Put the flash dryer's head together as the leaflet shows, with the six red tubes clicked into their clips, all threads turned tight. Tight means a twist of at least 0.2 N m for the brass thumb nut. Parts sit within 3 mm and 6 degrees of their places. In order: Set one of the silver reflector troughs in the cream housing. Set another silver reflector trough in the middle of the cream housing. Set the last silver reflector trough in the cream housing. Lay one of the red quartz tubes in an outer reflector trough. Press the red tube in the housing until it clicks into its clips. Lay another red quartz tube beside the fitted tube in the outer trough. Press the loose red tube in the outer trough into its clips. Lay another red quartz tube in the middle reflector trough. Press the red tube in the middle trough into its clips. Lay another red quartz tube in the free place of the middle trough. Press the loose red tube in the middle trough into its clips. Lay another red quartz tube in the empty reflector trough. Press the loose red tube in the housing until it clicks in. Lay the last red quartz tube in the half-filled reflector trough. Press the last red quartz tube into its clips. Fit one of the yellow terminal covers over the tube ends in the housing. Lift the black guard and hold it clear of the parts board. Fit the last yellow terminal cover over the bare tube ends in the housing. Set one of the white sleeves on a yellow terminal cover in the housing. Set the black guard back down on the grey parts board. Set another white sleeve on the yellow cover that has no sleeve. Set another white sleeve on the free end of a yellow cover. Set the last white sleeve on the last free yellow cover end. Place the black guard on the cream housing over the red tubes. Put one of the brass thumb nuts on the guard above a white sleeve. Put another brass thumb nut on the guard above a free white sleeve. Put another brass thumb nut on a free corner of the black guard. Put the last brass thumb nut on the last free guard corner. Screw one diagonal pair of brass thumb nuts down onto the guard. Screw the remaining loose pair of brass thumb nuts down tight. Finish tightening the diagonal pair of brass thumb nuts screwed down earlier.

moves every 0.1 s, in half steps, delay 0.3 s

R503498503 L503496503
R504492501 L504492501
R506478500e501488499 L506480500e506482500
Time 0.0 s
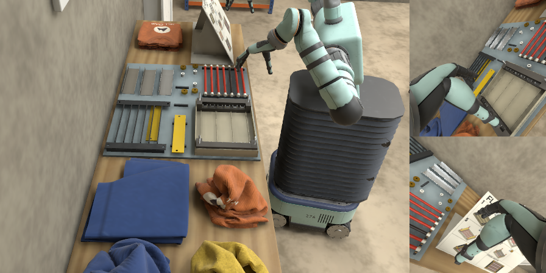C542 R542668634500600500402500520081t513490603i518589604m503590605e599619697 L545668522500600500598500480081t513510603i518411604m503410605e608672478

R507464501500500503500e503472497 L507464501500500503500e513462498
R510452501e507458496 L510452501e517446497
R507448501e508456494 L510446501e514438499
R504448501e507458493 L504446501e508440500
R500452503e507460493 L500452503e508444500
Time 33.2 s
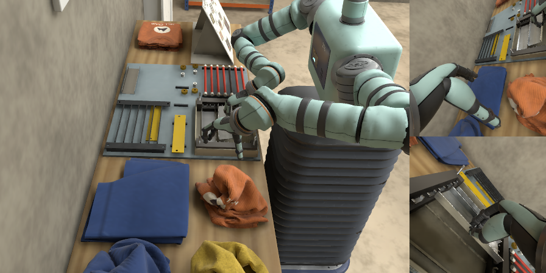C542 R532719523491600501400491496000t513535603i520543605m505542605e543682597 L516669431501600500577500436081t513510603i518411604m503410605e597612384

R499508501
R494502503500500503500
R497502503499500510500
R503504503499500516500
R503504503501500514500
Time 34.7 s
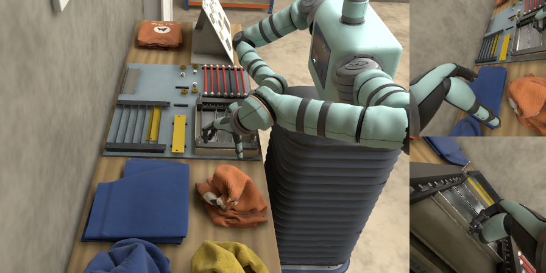C542 R532726523480598501402480495000t513534604i520543605m506542605e545684597 L516669431501600500577500436081t513510603i518411604m503410605e597612384

Rt500499499i500503499m500502499
Ri500502500m500502500
hold
hold
hold
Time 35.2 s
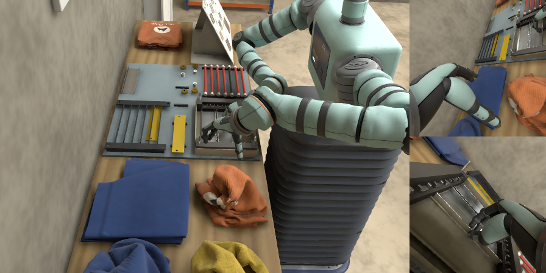C542 R531726523480598501402480495003t513530604i520546604m505545605e545684597 L516669431501600500577500436081t513510603i518411604m503410605e597612384

R501496501
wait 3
R493472507t500493501i500507501m500509500e492486506
R479450516e485470516
R452462531i500506501e476444535
R427484546i500503500m500503500e473426549
R414492551499502499500e481422553
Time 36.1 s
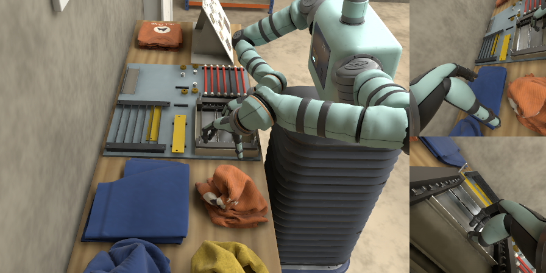C542 R530722524480598501402480495011t513527604i520550605m505550605e544683597 L516669431500600500577500436081t513510603i518411604m503410605e597612384

R413494553e490430548
R414494554e496438543
R414494554e500446538
R413494553e502454530
R413494553e504460523
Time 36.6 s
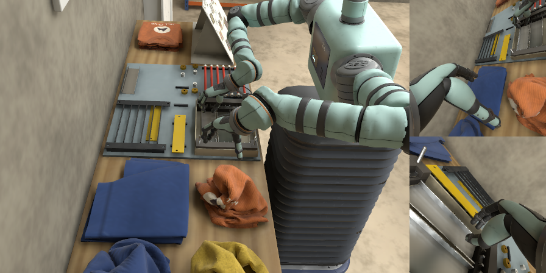C542 R509719537481598501402481496019t513523604i520555605m505555605e539665609 L516669431501600500577500436081t513510603i518411604m503410605e597612384

R416494555497502500500e504468520
R417494557e502474513
R417494560e502476510
R420492562
R425494566500502500500
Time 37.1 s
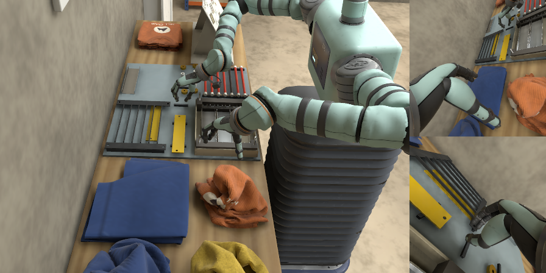C542 R485718551481598501402481497019t513523604i520555605m505555605e540653617 L516669431501600500577500436081t513510603i518411604m503410605e598612384

R427494569
R432494573
R436492577
R438490581500502500500e493484493
R439492580499502499500e487484485
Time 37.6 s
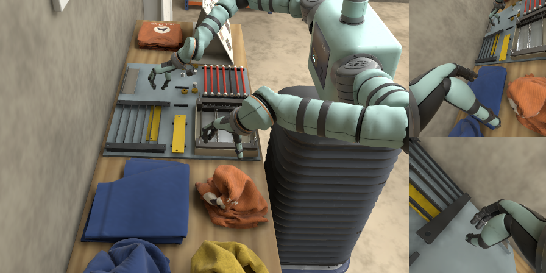C542 R463718569482598501402482498019t513523604i520555605m505555605e540648619 L516669431501600500577500436081t513510603i518411604m503410605e598612384

R441494581e482490478
R445496577500502500500e478496471
R460506555
R478520529
R493516513
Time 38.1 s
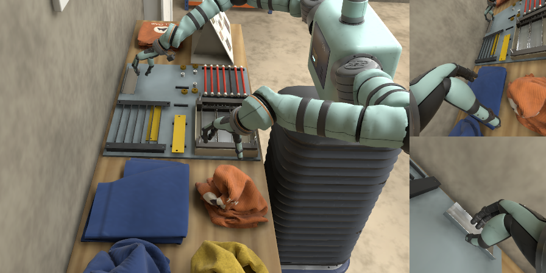C542 R445717591483599500401483499019t513523604i520555605m505555605e538644617 L516669432500600500577500436081t513510603i518411604m503410605e598612384

hold
hold
R503498500
hold
hold
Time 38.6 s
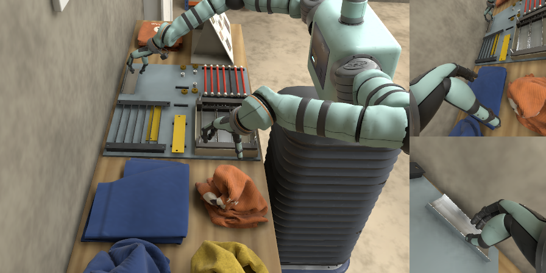C542 R440720596483599500401483499019t513523604i520555605m505555605e535646612 L516669432500600500577500436081t513510603i518411604m503410605e598612384

hold
R504496501499500501500
R506506500
R506524500500502500500
R504534498500504500500
R504532498
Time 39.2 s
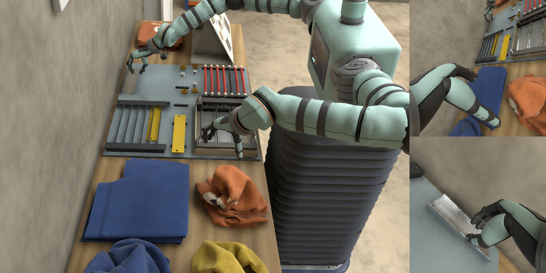C542 R440720597482598500402482499019t513523604i520555605m505555605e535647612 L516669431501600500577500436081t513510603i518411604m503410605e598612384

R504520498
hold
hold
hold
Rt500505500i500495500m500495500
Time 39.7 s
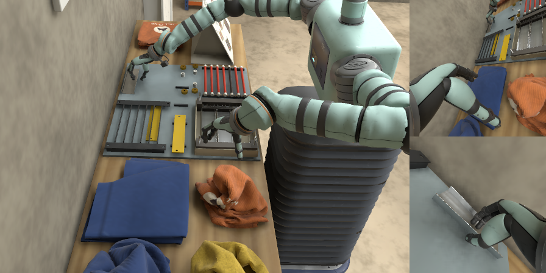C542 R441728596483598500402483501019t513523604i520555605m505555605e534652609 L516669431501600500577500436081t513510603i518411604m503410605e598612384

hold
Ri500495500m500495500
Rt500504500i500495500m500495500
Rt500504500i500495500m500495500
Rt500504500i500494500m500495500
Rt500504500i499494500m500495500
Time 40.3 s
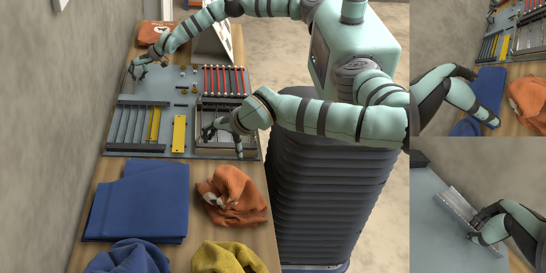C542 R441728596482598500402482501011t513527604i520550605m505550605e534652609 L516669431501600500577500436081t513510603i518411604m503410605e598612384

Rt500504500m500495500
hold
Rt501513495i498493497m500494496
Rt503526487i496487494m499489492
Rt505534479i495482491m498484489
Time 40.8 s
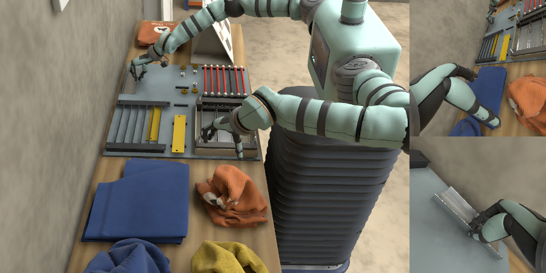C542 R441728596482598500402482501000t513532605i520544606m505544606e534652609 L516669431501600500577500436081t513510603i518411604m503410605e598612384

Ri497482490
R503488500i498480489
R503474500t505531481m498483489
R504468501i495481490m498483489
R504472501
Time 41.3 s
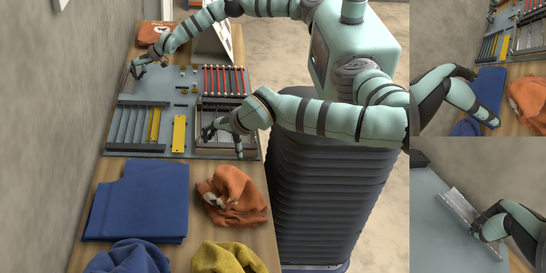C542 R441728596482598500402483501000t513535603i518543606m505543605e534652609 L516669432501600500577500436081t513510603i518411604m503410605e598612384

R504480501
hold
hold
hold
B496501500
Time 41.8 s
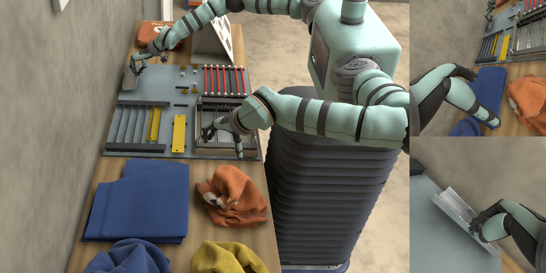C542 R441722596482598500402482501000t513535604i520542605m506543605e535648612 L516669431501600500577500436081t513510603i518411604m503410605e598612384

B485505500
B471510500
R514486497500500503500 L515492495500500503500 B459514500
B452516501
R514488494 B451515501
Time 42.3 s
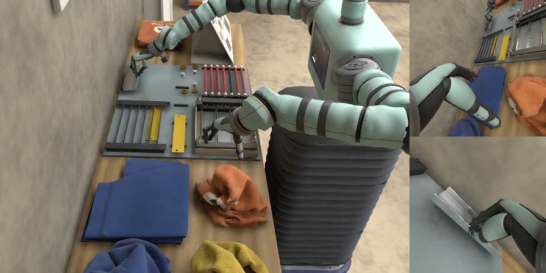C542 R442723596483599500401483501000t513535604i520542605m506543605e538648611 L518670431501600500576499436081t513510603i518411604m503410605e601612383

B457513500
B469510500
B485506500
hold
hold
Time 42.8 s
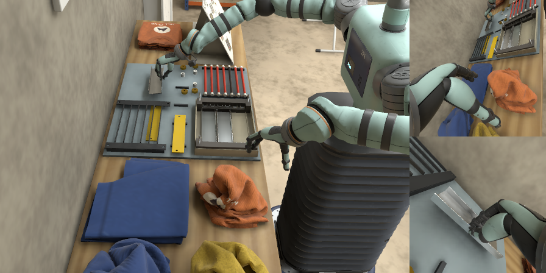C542 R471720586481598500402481501000t513535604i520542605m506543605e564649602 L547669421499600500577501436081t513510603i518411604m503410605e627612374

hold
hold
Ri494482491m498482488
hold
hold
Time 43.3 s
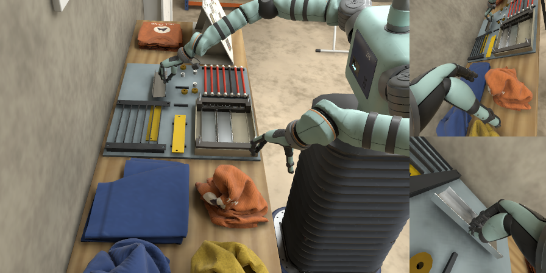C542 R470723586483599500402483501000t513535604i520542605m506543605e565649601 L545670421501600500577499436081t513510603i518411604m503410605e628612374

hold
hold
R503464500
R508428497
R528416482
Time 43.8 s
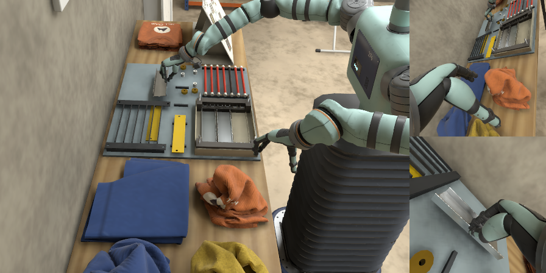C542 R471722586482598500402482501000t513535603i520542606m505543605e565649602 L547669421500600500577500436081t513510603i518411604m503410605e628612374

R547422464500500497500
R565450448
R577480438500502494500
R581494433498502493500e512482514
R582498432498502493500
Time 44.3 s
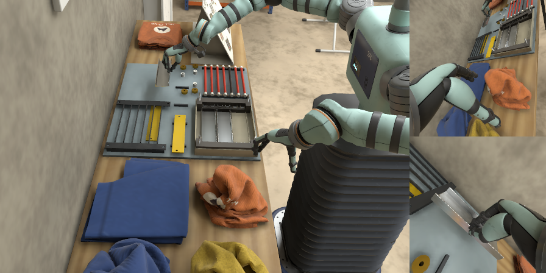C542 R476706582482598500402482501000t513535603i520542606m505543605e569638609 L547669421500600500577500436081t513510603i518411604m503410605e629612374

R584498430500502494500
R584498430500500494500
R584498430498500493500
R584500430500502492500
R584500430501502493500e481500479
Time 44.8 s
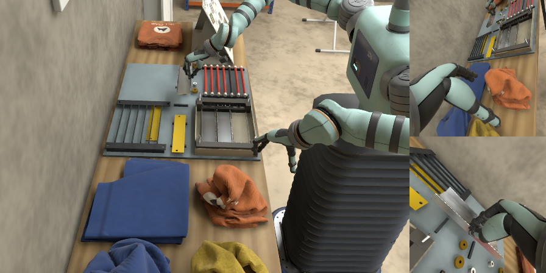C542 R499704562487599500401487503000t513535603i520542606m505543605e573634614 L547669421500600500577500436081t513510603i518411604m503410605e628612374

R584498430500502494500e476500473
R584500430498500493500e475504468
R584498430498500493500e470506456
R585498432500502494500
R584502433501502493500
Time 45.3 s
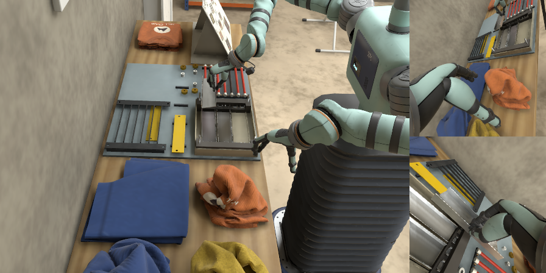C542 R519704546492600500400492504000t513535603i520542606m505543605e570634610 L547669421500600500577500436081t513510603i518411604m503410605e628612374

R573524439
R559546451500500494500
R537554472
R517548491
R504528501
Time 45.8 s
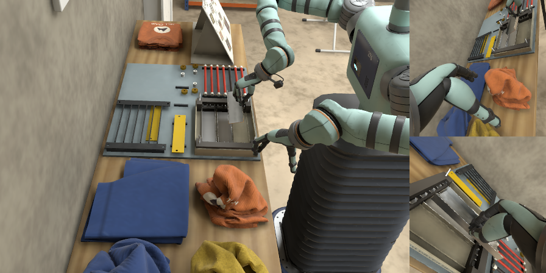C542 R541706527497600500400497505000t513535603i520542606m505543605e561638596 L547669421500600500577500436081t513510603i518411604m503410605e628612374

R503508503
hold
hold
R501504501500496506500
R501512501502492510500t504530482
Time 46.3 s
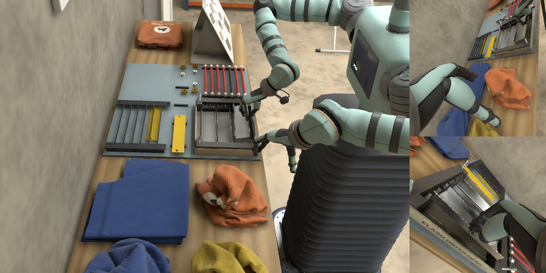C542 R546717523499600500400499505000t513535603i520542606m505543605e560647591 L547669421500600500577500436081t513510603i518411604m503410605e628612374

R501520501500494508500e500516494
R501524501e501516493
R501522501
R501516501
R500510503502500504500
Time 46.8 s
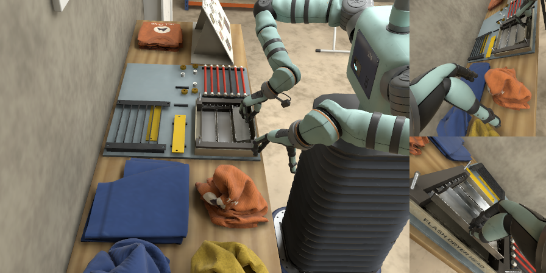C542 R546720523494600501400494502000t512535603i520542606m505543605e560649591 L547669421500600500577500436081t513510603i518411604m503410605e628612374

R499504501500500508500
R501504501499500510500
R503502503500500511500
R504502501499500510500
R503500500500500508500
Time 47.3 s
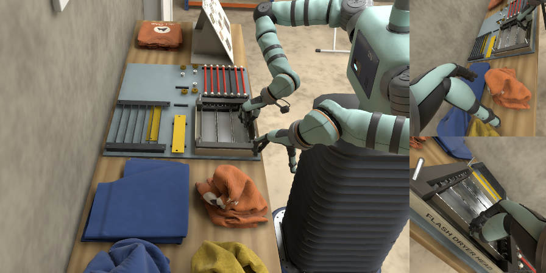C542 R545724523491600501400491502000t512535604i520542606m505543605e561653590 L547669421500600500577500436081t513510603i518411604m503410605e628612374

hold
R501498501
hold
hold
Rt504524488i496486494m499486492
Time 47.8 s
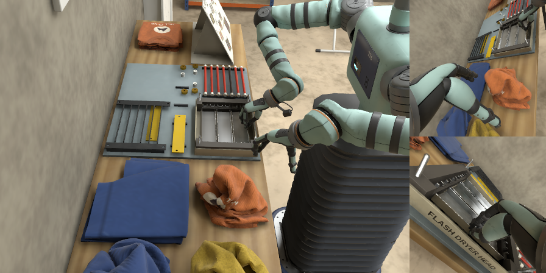C542 R545725523483599501401483502000t512534604i520542606m505543605e561656589 L547669421500600500577500436081t513510603i518411604m503410605e628612374

Rt501509497i499495498m500495497
Rt500499500i501500500m500501500
Rt500499500i501502501
Rt500499499i500503500m500502500
Ri500503500m500503500
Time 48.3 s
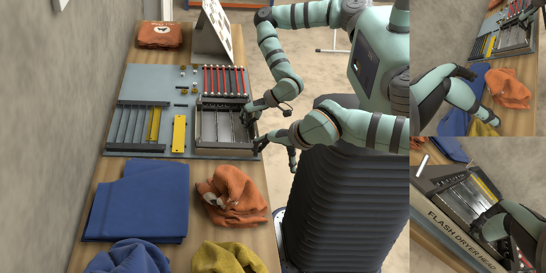C542 R545726523483599501401483502000t512533604i520542606m505543605e561657589 L547669421500600500577500436081t513510603i518411604m503410605e628612374

Rt500498500i500504500m500503500
Rt500498500i500503500
hold
Rt500498500
hold
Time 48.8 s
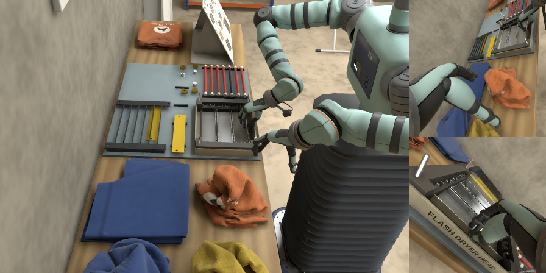C542 R545725523483599501401483502004t512530604i520547606m505547605e561656589 L547669421500600500577500436081t513510603i518411604m503410605e628612374

hold
R503496503
hold
hold
hold
R500466506e495474506
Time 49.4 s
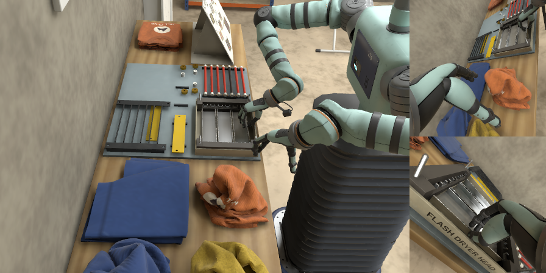C542 R545725523483599501401483502006t512529604i520547606m505547605e562656590 L547669421500600500577500436081t513510603i518411604m503410605e628612374

R495438514t501496500i500505500m500504500
R482446543500500492500t501497501m500505500
R467470573499500483500t500499501
R457486591498500482500e540436581
R454494596499498483500
